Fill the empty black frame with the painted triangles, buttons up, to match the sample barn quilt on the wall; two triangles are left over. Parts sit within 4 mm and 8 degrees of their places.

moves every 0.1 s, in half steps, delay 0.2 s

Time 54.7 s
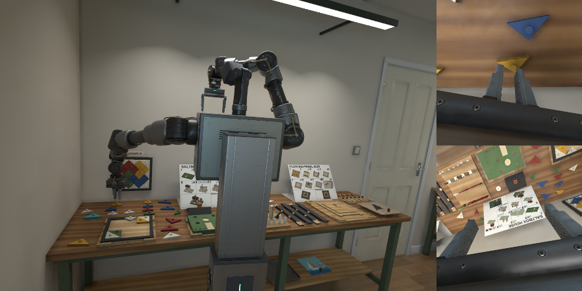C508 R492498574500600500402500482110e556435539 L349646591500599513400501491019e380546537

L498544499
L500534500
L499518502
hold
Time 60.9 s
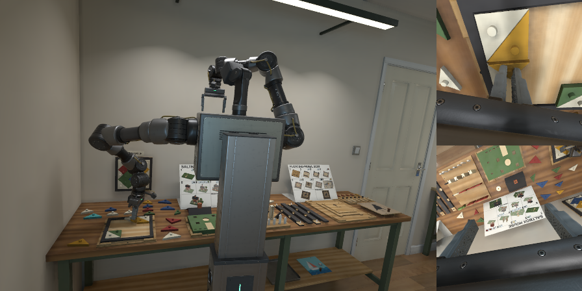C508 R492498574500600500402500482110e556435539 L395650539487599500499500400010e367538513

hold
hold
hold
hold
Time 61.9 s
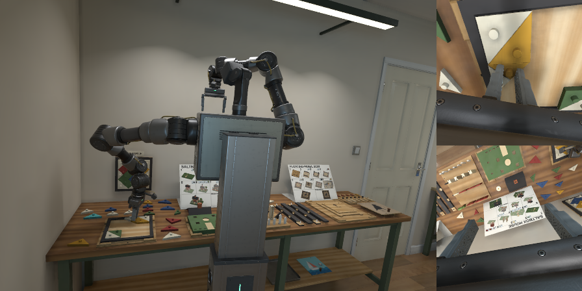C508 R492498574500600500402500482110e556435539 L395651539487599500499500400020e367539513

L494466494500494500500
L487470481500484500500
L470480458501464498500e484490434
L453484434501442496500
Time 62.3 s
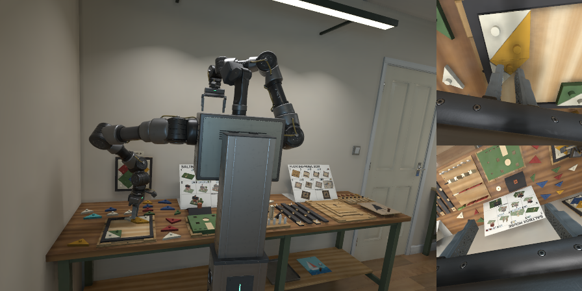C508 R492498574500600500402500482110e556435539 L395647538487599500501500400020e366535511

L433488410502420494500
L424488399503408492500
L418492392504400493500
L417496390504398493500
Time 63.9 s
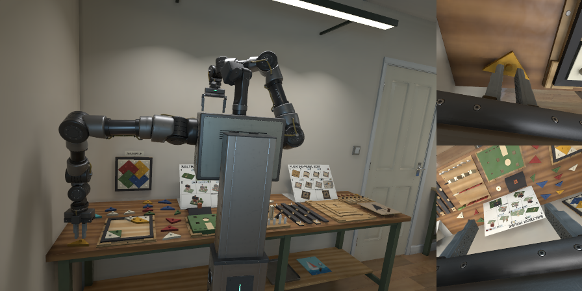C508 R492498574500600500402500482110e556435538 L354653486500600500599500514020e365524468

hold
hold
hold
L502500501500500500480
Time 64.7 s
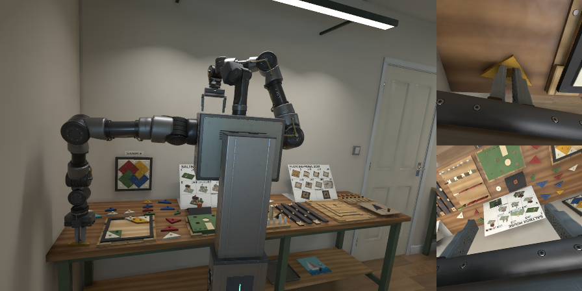C508 R492498574500600500402500482110e556435538 L354655486500600500599500514010e365525469

L500484500
L503466503500498500500
Re498500499 L514444509500494500500e508462463
L528434522500486500500
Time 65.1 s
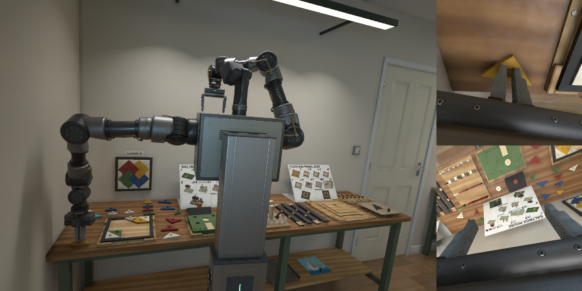C508 R492498574500600500402500482110e556435538 L354652486500600500599500514010e365523467

L552444539498474499500
L575462561500462500500
L595480576500452500500
L602488585500446500500
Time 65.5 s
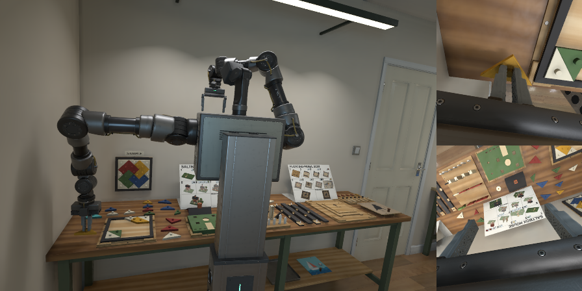C508 R492498574500600500402500482110e556435538 L366641495500600500594500534010e367518462

L607496589501444498500
L610500587501444498500
L611504586501444498500
L607508584500444500500
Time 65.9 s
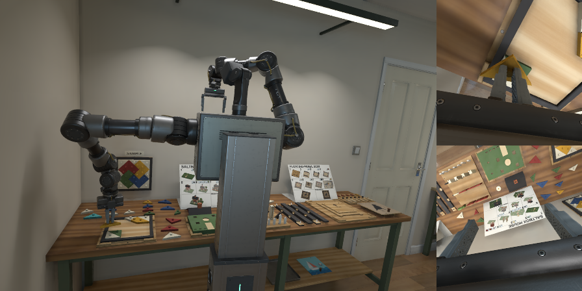C508 R492498574500600500402500482110e556435538 L384640510500600501578500562010e364524472

L596510579500448500500
L581512565498458499500e505548609
L556514546498470499500e508536583
L535518529500482500500e509526556
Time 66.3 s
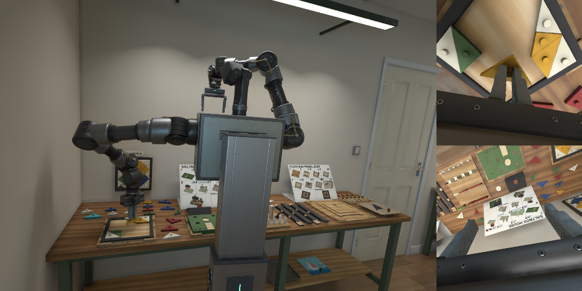C508 R492498574500600500402500482110e556435538 L403642525500600500553500585010e364535492

L518522510500490500500
L506524502
L501516498
L500508500
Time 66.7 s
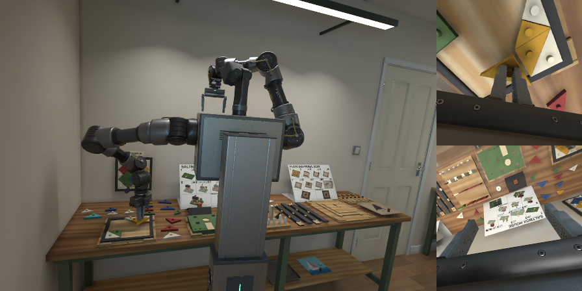C508 R492498574500600500402500482110e556435538 L407647528500600500545500589010e365540500

hold
hold
hold
L500502500
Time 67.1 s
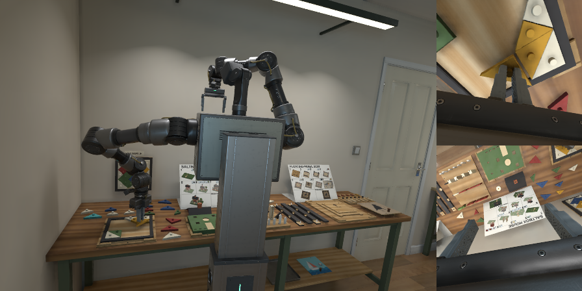C508 R492498574500600500402500482110e556435538 L407647528500600500545500589010e365540501

L497506501
L499510502
L500512500
L502512501
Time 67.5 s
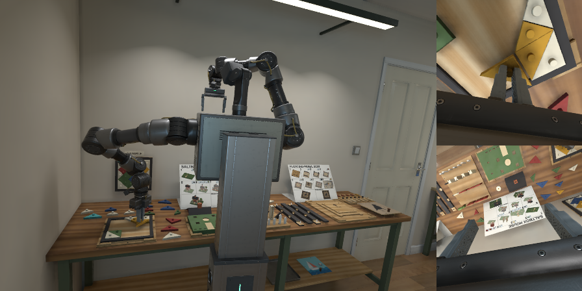C508 R492498574500600500402500482110e556435538 L407648529500600500545500589010e365541501

L501510503
L501510504
L501510503
L501508503
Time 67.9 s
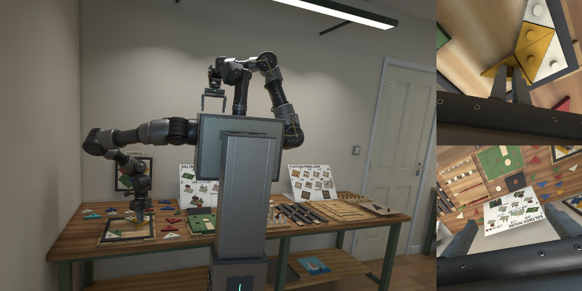C508 R492498574500600500402500482110e556435538 L407650529500600500546500589010e366542502

L502504501
hold
hold
L501500498500500500510
L500500500500500500509
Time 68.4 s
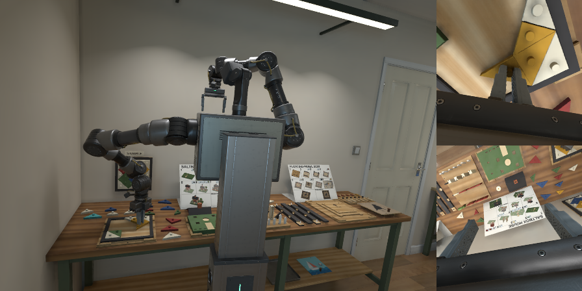C508 R492498574500600500402500482110e556435538 L407652529500600500545500589010e366543502

hold
hold
L502492501
L503476499
L495466503500494500500
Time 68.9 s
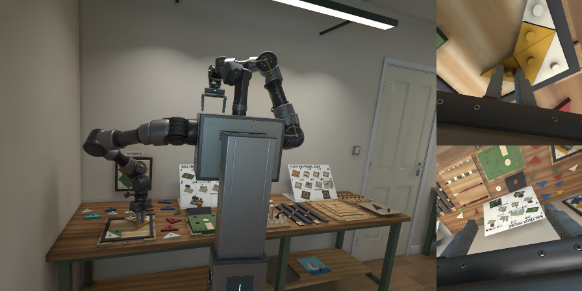C508 R492498574500600500402500482110e556435538 L407652529500600500545500589019e366543502

L478468508501484498500
L454476516499466497500
L427484524499446497500
L404488535499428496500
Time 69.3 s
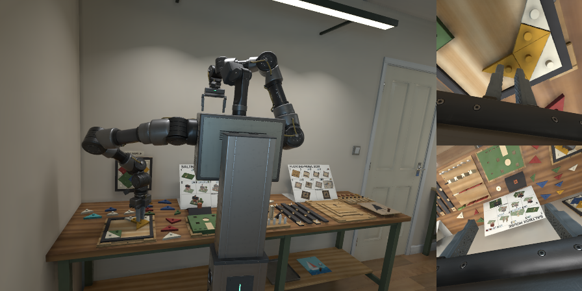C508 R492498574500600500402500482110e556435538 L405646530501600500539499592019e365538499

L385490542500412494500
L375490547500404494500
L370492547502400494500
L370494547501400496500
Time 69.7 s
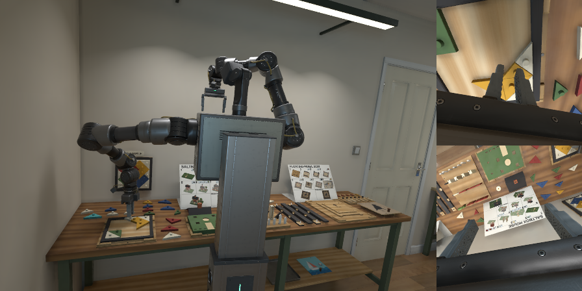C508 R492498574500600500402500482110e556435538 L382643538504600501480500598019e363534493

L370498549503402497500
L372500550503404497500e504508537
L370504549505402497500
L369506551506402500500
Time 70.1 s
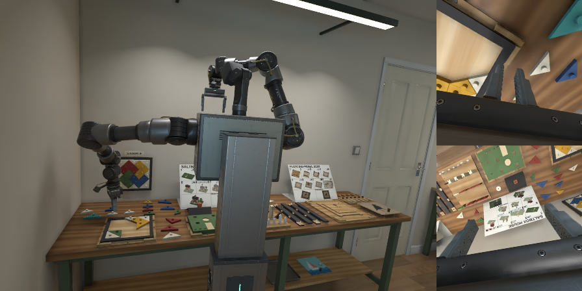C508 R492498574500600500402500482110e556435538 L360643546505600505429500571019e364535497

L368510547506402500500
L378510543504408499500
L397510535504424501500e533548597
L418512530503440503500e544548601
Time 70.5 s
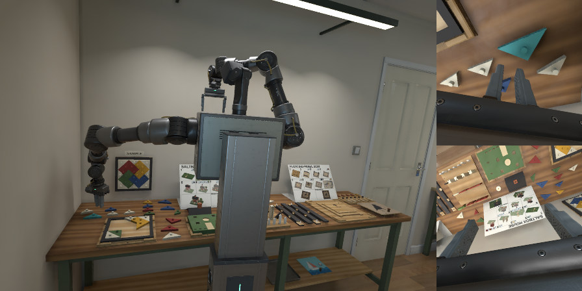C508 R492498574500600500402500482110e556435539 L331644557501599512400501504019e367542510

L440512522503456503500e548550590
L461514516501472503500e552558572
L478530508499486502500
L490542505
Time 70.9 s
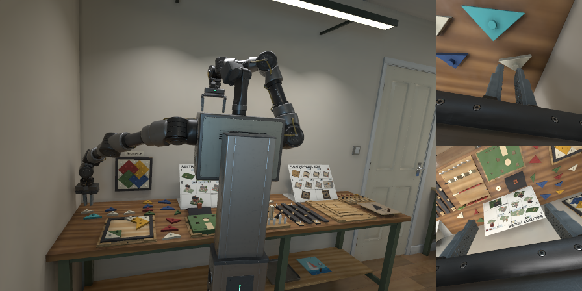C508 R492498574500600500402500482110e556435539 L319646561497599514404501473019e376552528

L498544499499500502500
L501536498
L501522498
L502510501
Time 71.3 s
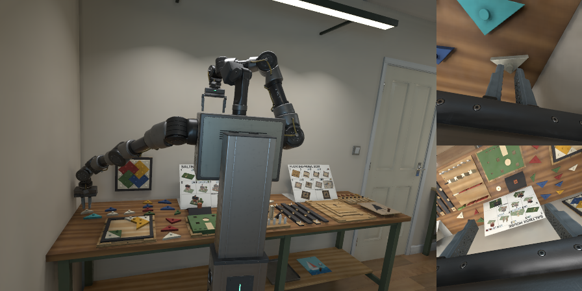C508 R492498574500600500402500482110e556435539 L317653562496599513405500469019e382562529

hold
hold
hold
L500500500500500500481
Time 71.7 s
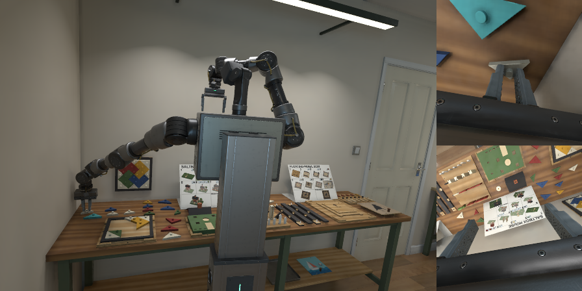C508 R492498574500600500402500482110e556435539 L318655562496599513405500469019e382563529

hold
hold
hold
L500492500e489480501
